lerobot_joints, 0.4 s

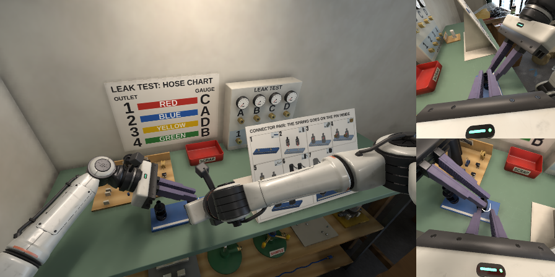R joints 81 34 -107 112 -145 63 -96, 527 -81 47, 59 14 -79, 22 -97 -1, 24. L joints 49 11 -42 59 92 -73 -73, 549 -60 83, -6 -86 -51, -100 7 0, 12. Torso joints 390. Base. Camera 156 -20 557, 80 -19 -56, -23 -97 0
{"right_j1.pos": 80.9, "right_j2.pos": 33.5, "right_j3.pos": -106.8, "right_j4.pos": 111.8, "right_j5.pos": -145.0, "right_j6.pos": 63.4, "right_j7.pos": -95.8, "right_grip.pos": 19, "left_j1.pos": 49.3, "left_j2.pos": 11.1, "left_j3.pos": -41.5, "left_j4.pos": 59.2, "left_j5.pos": 92.2, "left_j6.pos": -72.9, "left_j7.pos": -73.1, "left_grip.pos": 9, "t1.pos": 389.9, "forward.pos": 0.0, "left.pos": 0.0, "turn_left.pos": 0.0}

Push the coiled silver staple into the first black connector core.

{"right_j1.pos": 79.8, "right_j2.pos": 30.9, "right_j3.pos": -105.7, "right_j4.pos": 111.5, "right_j5.pos": -145.6, "right_j6.pos": 69.1, "right_j7.pos": -90.2, "right_grip.pos": 14, "left_j1.pos": 49.3, "left_j2.pos": 11.1, "left_j3.pos": -41.6, "left_j4.pos": 59.1, "left_j5.pos": 92.2, "left_j6.pos": -72.9, "left_j7.pos": -73.1, "left_grip.pos": 7, "t1.pos": 389.9, "forward.pos": 0.0, "left.pos": 0.0, "turn_left.pos": 0.0}
